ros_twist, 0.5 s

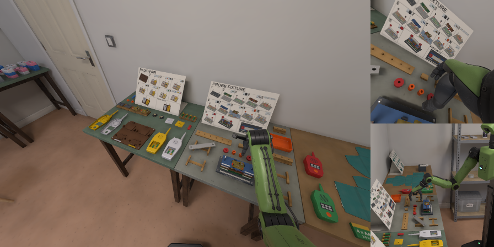R 584 -306 104, 1 0 -100, 88 -47 1, 71, tips 15 4 124, 24 90 125, 6 90 126, -10 40 66. Base. Camera 133 2 699, 73 2 -69, 2 -100 0

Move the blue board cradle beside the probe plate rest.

twist: {linear: {x: -0.137, y: 0.082, z: 0.000}, angular: {x: -0.03, y: 0.01, z: 0.21}}
gripper: {position: 0.073}
thumb: {thumb_x: 0.000, thumb_y: 0.000, thumb_z: 0.000}
index: {index_x: 0.000, index_y: 0.000, index_z: 0.000}
middle: {middle_x: 0.000, middle_y: 0.000, middle_z: 0.000}
ring: {ring_x: 0.000, ring_y: 0.000, ring_z: 0.000}
cmd_vel: {linear: {x: 0.000, y: 0.000}, angular: {z: 0.000}}
